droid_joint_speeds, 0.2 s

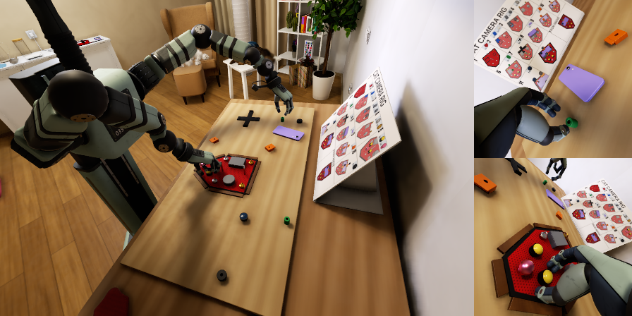R joints 124 4 51 129 39 31 -5, 399 14 33, 2 1 -100, 87 49 2, 35, tips 12 15 105, 19 63 106, 5 63 105, -8 34 55. L joints 124 52 27 75 20 -22 -73, 594 411 64, -1 0 -100, -94 34 1, 24, tips 13 -21 104, 20 -58 105, 5 -58 105, -9 -34 56. Torso joints 653. Base. Camera 743 -467 590, -32 68 -66, 94 32 -11

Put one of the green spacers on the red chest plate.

[0.24, 0.10, 0.11, 0.06, 0.05, -0.25, 0.05, 0.56, 0.000, 0.000, 0.000, 0.000, 0.000, 0.000, 0.000, 0.000, 0.000, 0.000, 0.000, 0.000, -0.14, 0.01, 0.01, -0.01, -0.11, 0.07, 0.01, 0.69, 0.000, 0.000, 0.000, 0.000, 0.000, 0.000, 0.000, 0.000, 0.000, 0.000, 0.000, 0.000, 0.001, 0.000, 0.000, 0.00]
